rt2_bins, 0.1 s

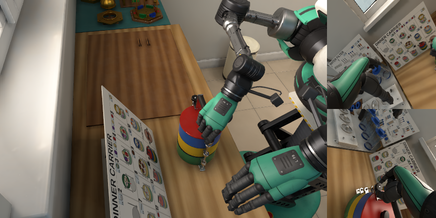R 508 110 189, 12 -12 -99, 73 69 0, 11, tips 15 29 124, 16 65 126, 7 44 70, -9 40 63, -22 39 57. L 505 334 315, 0 0 -100, -100 0 0, 96, tips 15 12 123, 21 -106 124, 4 -106 125, -13 -107 122, -28 -104 102. Base. Camera 738 527 802, -14 -66 -74, -98 18 2

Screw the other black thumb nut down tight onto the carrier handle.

0 128 128 128 128 128 128 212 128 126 128 128 129 127 128 128 128 128 128 128 128 128 128 128 128 128 128 128 128 0 128 128 128 128 128 128 128 128 128 128 128 128 128 128 128 128 128 128
